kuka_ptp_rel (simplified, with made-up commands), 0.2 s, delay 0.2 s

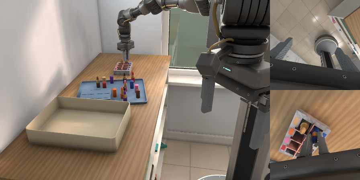R joints 59 83 -99 44 -57 25 -44, 241 -830 927, 0 0 -100, -97 -22 0, 15. L joints 132 35 -134 83 -78 35 128, 563 393 1259, 0 0 -100, 0 -100 0, 110. Torso joints 865. Base. Camera 868 657 1519, -37 -81 -46, -90 43 -3

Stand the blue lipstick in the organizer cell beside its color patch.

R: PTP_REL {A1 -0.23, A2 -0.19, A3 -0.07, A4 -0.16, A5 0.26, A6 0.17, A7 0.15}
R: GRIP(8.9)
L: PTP_REL {A1 -0.02, A2 -0.08, A3 0.01, A4 -0.04, A5 -0.01, A6 0.02, A7 0.03}
